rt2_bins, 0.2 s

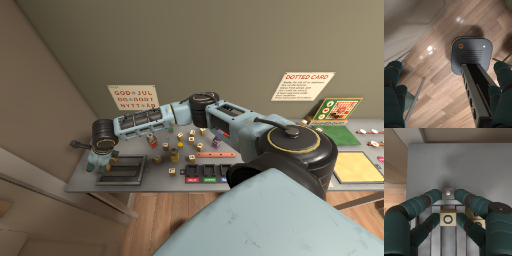R 549 13 62, 35 35 -87, 71 -71 0, 16, tips 19 -16 131, 19 16 131, -19 18 131, -19 -18 132. L 282 259 297, 0 0 -100, 0 -100 0, 112, tips 19 66 131, 19 -66 131, -19 -66 131, -19 66 131. Base. Head -46 50. Camera 107 -54 595, 45 -46 -77, -71 -70 0

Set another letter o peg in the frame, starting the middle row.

0 131 130 126 128 128 128 218 128 128 128 128 128 128 128 128 128 128 128 128 128 128 128 128 128 128 0 128 128 128 128 128 128 128 128 128 128 128 128 128 128 128 128 128
